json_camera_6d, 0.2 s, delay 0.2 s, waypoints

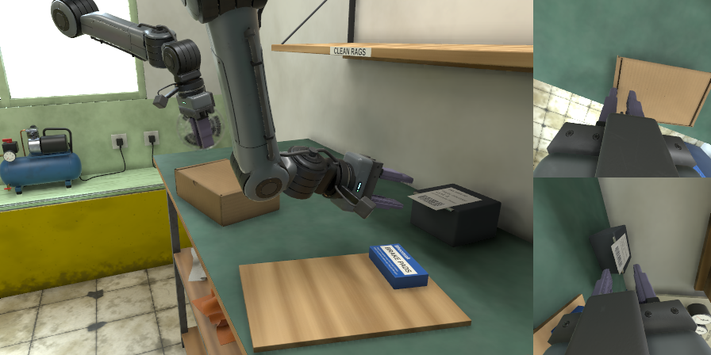R 241 24 749, 89 16 42, 27 -93 -23, 40. L -155 -92 1027, 19 88 43, 57 26 -78, 20. Base. Camera 378, -1 -95 -32
{"right": {"position": [0.241, 0.024, 0.749], "rotation": [-0.352, -0.324, 0.878, 0.274, -0.933, -0.235], "gripper": 0.040}, "left": {"position": [-0.155, -0.092, 1.027], "rotation": [0.800, -0.390, 0.456, 0.570, 0.256, -0.781], "gripper": 0.020}, "base": [0.000, 0.000, 0.000]}

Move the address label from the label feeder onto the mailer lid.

{"right": {"position": [0.245, 0.026, 0.748], "rotation": [-0.376, -0.295, 0.879, 0.263, -0.943, -0.204], "gripper": 0.040}, "left": {"position": [-0.155, -0.092, 1.027], "rotation": [0.806, -0.388, 0.446, 0.560, 0.257, -0.788], "gripper": 0.020}, "base": [0.000, 0.000, 0.000]}
